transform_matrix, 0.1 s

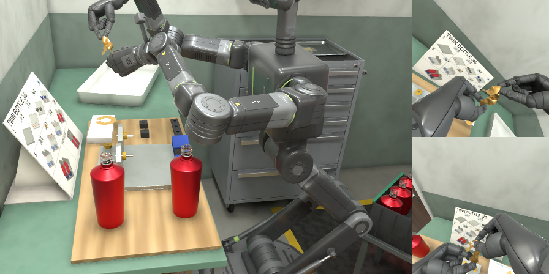R 583 -115 435, 3 50 -86, 100 -6 0, 0, tips 15 39 124, 16 53 125, 6 44 72, -10 41 64, -21 39 58. L 549 -107 378, 21 -96 -17, -88 -26 39, 0, tips 15 -39 124, 16 -54 125, 6 -44 72, -10 -40 64, -21 -39 57. Base. Camera 554 1194 762, -21 -86 -46, -98 21 5
right matrix: 0.051 0.998 0.030 0.583 0.863 -0.059 0.501 -0.115 0.502 0.000 -0.865 0.435; gripper: 0.000; thumb: 0.015 0.039 0.124; index: 0.016 0.053 0.125; middle: 0.006 0.044 0.072; ring: -0.010 0.041 0.064; little: -0.021 0.039 0.058
left matrix: 0.423 -0.882 0.209 0.549 -0.071 -0.262 -0.962 -0.107 0.903 0.392 -0.174 0.378; gripper: 0.000; thumb: 0.015 -0.039 0.124; index: 0.016 -0.054 0.125; middle: 0.006 -0.044 0.072; ring: -0.010 -0.040 0.064; little: -0.021 -0.039 0.057
base: 0.000 0.000 0.000

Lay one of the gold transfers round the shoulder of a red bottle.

right matrix: 0.051 0.998 0.030 0.583 0.864 -0.059 0.501 -0.115 0.502 0.000 -0.865 0.435; index: 0.016 0.052 0.125
left matrix: 0.344 -0.921 0.184 0.554 -0.103 -0.232 -0.967 -0.105 0.933 0.314 -0.174 0.374; index: 0.016 -0.052 0.125; middle: 0.006 -0.044 0.071; ring: -0.010 -0.040 0.063; little: -0.021 -0.039 0.058
